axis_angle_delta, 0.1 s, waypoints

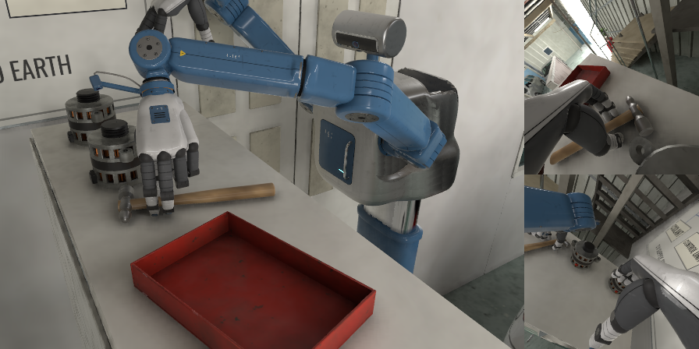R 694 3 207, 0 0 -100, 100 0 0, 136, tips 21 -16 175, 30 148 177, 6 149 178, -18 150 173, -40 147 146. L 879 314 21, 0 0 -100, -26 -97 0, 41, tips 21 -35 176, 34 -97 178, 9 -98 178, -14 -57 94, -30 -56 85. Camera 1103 1093 490, -45 -76 -47, -86 51 0

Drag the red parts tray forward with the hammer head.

right position: 0.2 0.1 -0.1; rotation: -0.26 0.67 0.69 0.1
left position: 0.0 0.0 -0.4; rotation: -0.29 0.95 0.08 0.6; gripper: 4.0; thumb: 0.0 0.0 0.0; index: -0.1 0.1 -0.1; middle: 0.0 0.0 0.0; little: 0.0 0.0 0.0
